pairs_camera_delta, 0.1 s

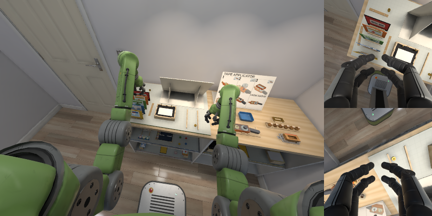R 332 85 723, 0 63 77, -83 -44 36, 15, tips 18 -16 147, 18 15 146, -18 15 146, -18 -15 146. L -158 -108 708, -4 38 92, 99 -10 8, 15, tips 18 15 147, 18 -15 147, -18 -15 147, -18 15 147. Base. Head 7 51. Camera 788, 0 -63 -77

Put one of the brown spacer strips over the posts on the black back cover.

R: position x=+1 y=+0 z=+0 grip=+1 thumb thumb_x=+0 thumb_y=+0 thumb_z=+0 index index_x=+0 index_y=+0 index_z=+0 middle middle_x=+0 middle_y=+1 middle_z=+0 ring ring_x=+0 ring_y=+0 ring_z=+0 | L: position x=+1 y=+0 z=+0 grip=+1 thumb thumb_x=+0 thumb_y=+0 thumb_z=+0 index index_x=+0 index_y=+0 index_z=+0 middle middle_x=+0 middle_y=+0 middle_z=+0 ring ring_x=+0 ring_y=+0 ring_z=+0 | base forward=+1 left=+1 turn_left=-0.1
